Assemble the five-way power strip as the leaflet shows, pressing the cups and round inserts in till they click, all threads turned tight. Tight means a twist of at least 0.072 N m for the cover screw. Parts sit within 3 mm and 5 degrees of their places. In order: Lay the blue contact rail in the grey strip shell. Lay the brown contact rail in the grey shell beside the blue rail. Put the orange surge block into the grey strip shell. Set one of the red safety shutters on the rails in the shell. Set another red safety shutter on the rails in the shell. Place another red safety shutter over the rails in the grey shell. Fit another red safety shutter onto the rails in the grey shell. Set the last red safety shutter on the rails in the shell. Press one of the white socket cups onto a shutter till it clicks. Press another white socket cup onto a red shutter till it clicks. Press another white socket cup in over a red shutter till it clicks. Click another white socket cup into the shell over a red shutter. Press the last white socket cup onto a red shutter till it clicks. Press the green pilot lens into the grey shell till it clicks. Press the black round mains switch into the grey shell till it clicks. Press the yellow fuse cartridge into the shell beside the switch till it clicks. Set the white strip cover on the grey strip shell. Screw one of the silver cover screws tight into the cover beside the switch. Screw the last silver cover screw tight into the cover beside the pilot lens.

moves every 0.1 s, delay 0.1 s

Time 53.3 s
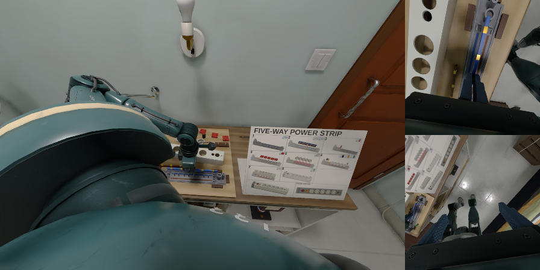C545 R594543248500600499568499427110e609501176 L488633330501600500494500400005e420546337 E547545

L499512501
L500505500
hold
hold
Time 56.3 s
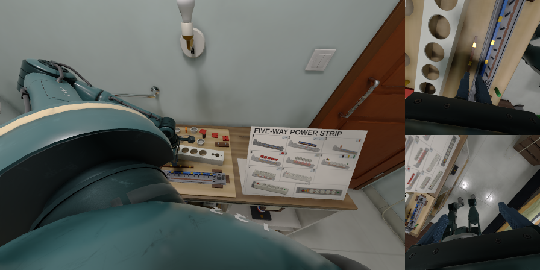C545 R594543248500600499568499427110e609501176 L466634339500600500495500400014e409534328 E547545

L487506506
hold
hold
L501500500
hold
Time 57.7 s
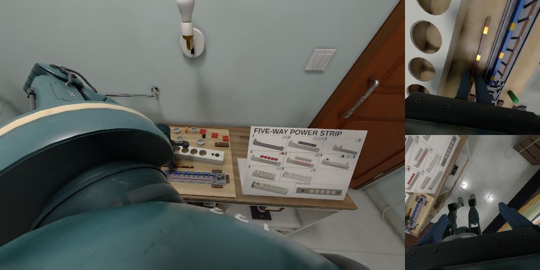C545 R594543248500600499568499427110e609501176 L462645342500600500495500400014e410536329 E547545

L500499500500500500486
hold
hold
hold
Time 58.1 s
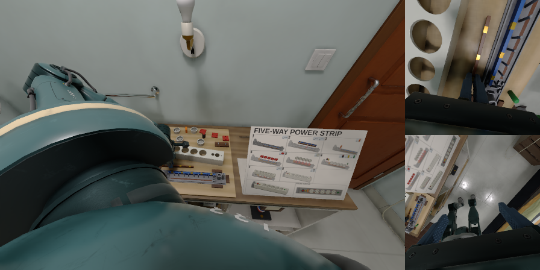C545 R594543248500600499568499427110e609501176 L462645342500600500495500400005e410536329 E547545

hold
hold
L500487500
L501473499
L508461495
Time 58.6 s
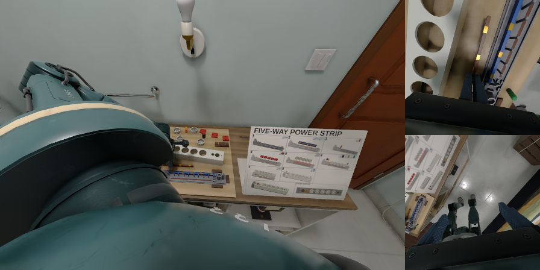C545 R594543248500600499568499427110e609501176 L462641342500600500495500400005e409535328 E547545

L517458488
L531473479
L542495472
L545512470500501500500
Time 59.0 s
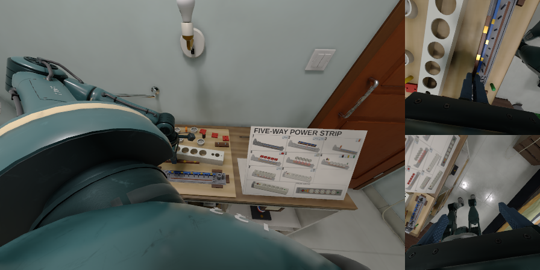C545 R594543249500600499568499427110e609501177 L471628335500600501495501400005e407532325 E547545

L540520473
L528522480
L516519489
L506511495
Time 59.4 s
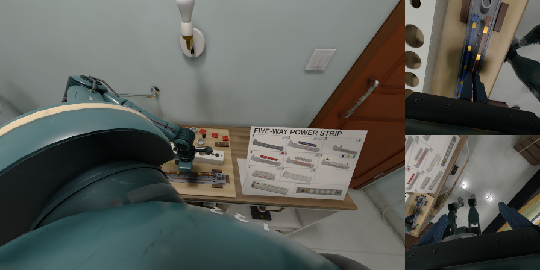C545 R594543248500600499568499427110e609501176 L487637325500600500494500400005e421547337 E547545

L502504499
L500501500
hold
L500500500
hold
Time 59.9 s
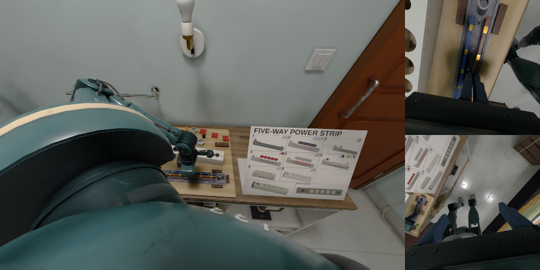C545 R594543248500600499568499427110e609501176 L487638324500600500494500400005e421548337 E547545

hold
L500502500
L500505500
L500506500
L500506500
L499506499
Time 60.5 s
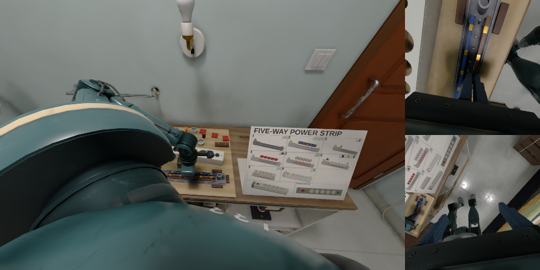C545 R594543248500600499568499427110e609501176 L487639324500600500494500400005e422549338 E547545

L499506499
L500505500
L501505500
L501506500500500499500
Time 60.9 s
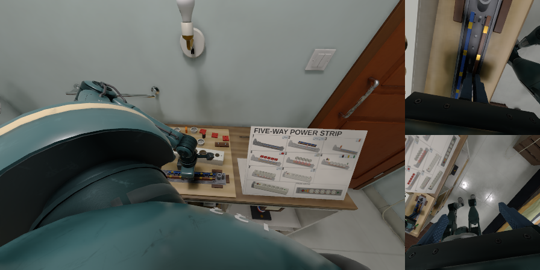C545 R594543248500600499568499427110e609501176 L487642324500600500494500400005e423550338 E547545

L500505500
hold
hold
hold
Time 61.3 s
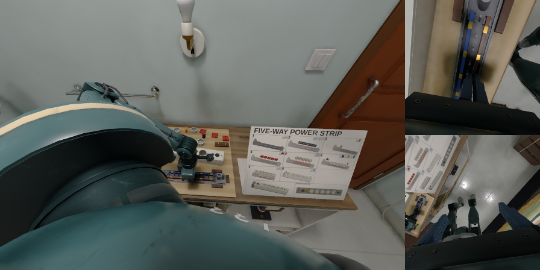C545 R594543248500600499568499427110e609501176 L487644324500600501494501400005e423551338 E547545

L500500500500500500510
L500500500500500500509
hold
hold
L500494500
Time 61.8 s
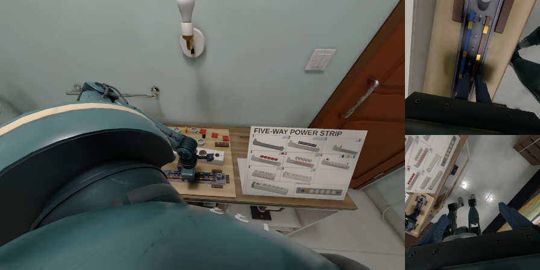C545 R594543248500600499568499427110e609501176 L487644324500600501494501400014e423551338 E547545

L500483500
L499475509500500500530
L497473524500499500500
L494478539500498500500
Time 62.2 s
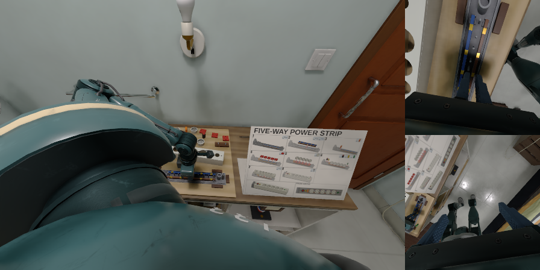C545 R594543248500600499568499427110e609501176 L487637326500600501494501400014e421548337 E547545

L493485550500498500500
L492492553500498500500
L491496555500498500500
L491497557500498500500
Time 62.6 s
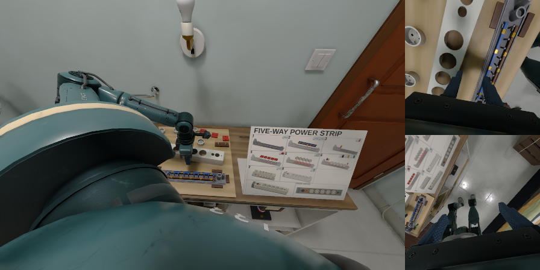C545 R594543248500600499568499427110e609501176 L484630345500600500497500400044e417542335 E547545

L492499557500498500500
L492500555500498500500
L492501556501498500500
L491503557501498500500e517507511
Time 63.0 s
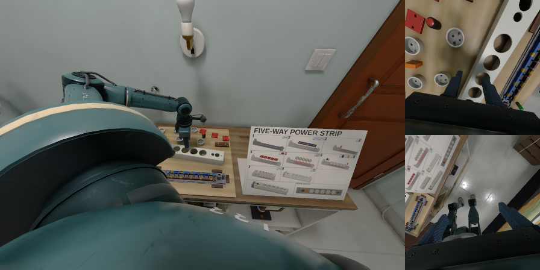C545 R594543248500600499568499427110e609501176 L481630369501600500500500400044e420544337 E547545

L491505556501498500500e522509513
L492506553501498501500
L492509549500498501500
L493511540501498500500
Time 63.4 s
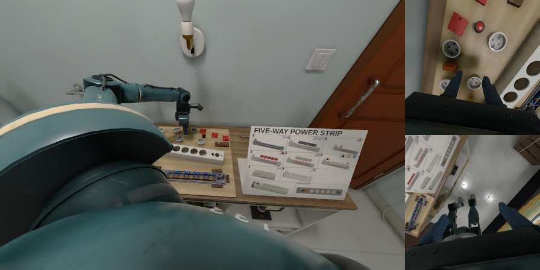C545 R594543248500600499568499427110e609501176 L477631393501600500503500400044e429548342 E547545

L495513527
L497511515
L499506506
hold
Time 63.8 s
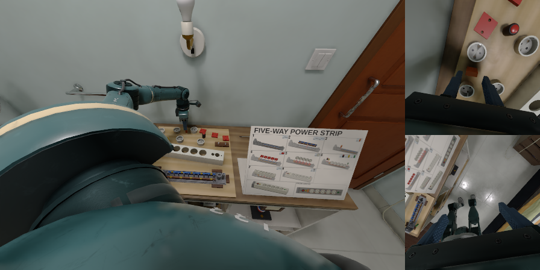C545 R594543248500600499568499427110e609501176 L475635406501600500505500400044e438553345 E547545

hold
hold
L501507499500499500500
L502513499
